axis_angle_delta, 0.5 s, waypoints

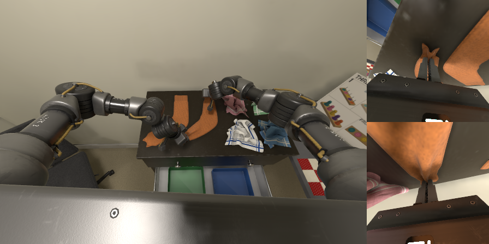R 736 -132 414, 62 2 -79, -4 100 0, 3. L 444 6 414, 28 -38 -88, 81 59 0, 4. Base. Camera 121 3 1050, 54 2 -84, 4 -100 0

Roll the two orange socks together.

right position: -0.1 1.6 4.1; rotation: -0.21 0.73 -0.65 0.7; gripper: 0.1
left position: 0.0 1.4 4.0; rotation: 0.71 -0.02 0.70 0.7; gripper: 0.6
base: 0.0 0.0 0.0
